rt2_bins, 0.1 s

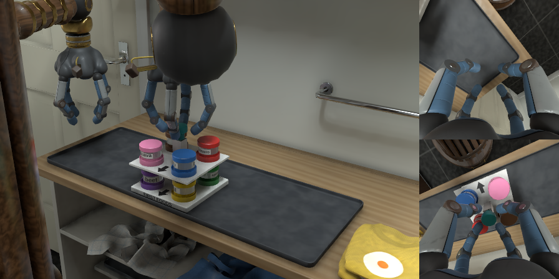R 511 35 164, 0 0 -100, 94 33 0, 52, tips 0 -36 179, 35 0 179, 0 36 179, -35 0 179. L 540 347 123, 0 0 -100, -100 9 0, 62, tips 0 41 179, 41 0 178, 0 -40 179, -40 0 178. Base. Camera -342 -539 571, 80 46 -39, 50 -86 1

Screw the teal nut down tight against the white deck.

0 129 128 128 128 128 163 186 128 128 128 128 128 128 128 128 128 128 128 128 128 128 128 128 128 128 174 128 128 128 128 128 128 128 128 128 128 128 128 128 128 128
